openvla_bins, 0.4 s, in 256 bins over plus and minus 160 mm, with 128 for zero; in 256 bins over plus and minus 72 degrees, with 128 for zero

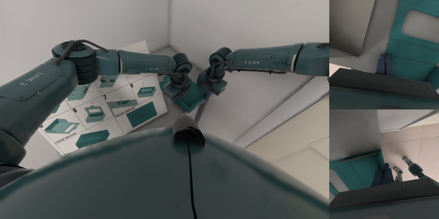R 193 -61 651, 0 55 84, 68 62 -40, 6. L 53 -42 647, -1 52 86, 73 -57 36, 1. Base. Head 7 57. Camera 1332, 0 -55 -84

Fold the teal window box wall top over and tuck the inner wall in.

129 132 132 128 128 128 11 128 128 128 128 128 128 6 128 128 128 128 128
